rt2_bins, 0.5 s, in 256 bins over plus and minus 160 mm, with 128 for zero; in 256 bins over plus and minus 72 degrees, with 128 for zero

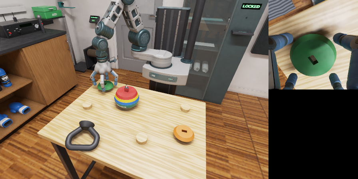R 315 -302 42, 0 0 -100, 92 39 0, 117, tips 0 -68 157, 67 0 157, 0 68 157, -68 0 157. Base. Camera 982 180 558, -76 -31 -58, -38 92 0

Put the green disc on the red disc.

0 128 128 118 128 128 128 72 128 130 128 125 128 128 128 126 128 131 128 128 128 128 128
